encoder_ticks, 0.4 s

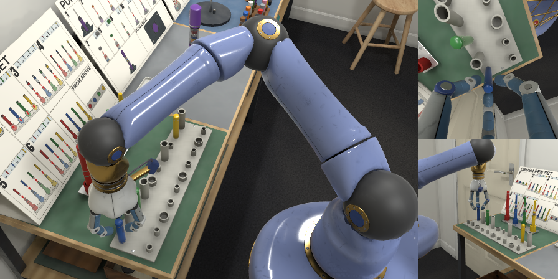R joints -139 -68 -97 107 -71 77 -58, 502 87 83, 1 0 -100, -51 86 0, 27, tips 0 -22 147, 19 10 147, -19 11 147. Torso joints 532. Base. Camera 257 420 801, 15 -64 -75, -95 -31 7
467,1271,943,3262,1239,2926,1386,27,0,-22,147,19,10,147,-19,11,147,532,0,0,2048

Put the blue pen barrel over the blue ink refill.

465,1269,940,3261,1237,2926,1385,18,0,-16,147,14,7,147,-14,8,147,533,0,0,2048
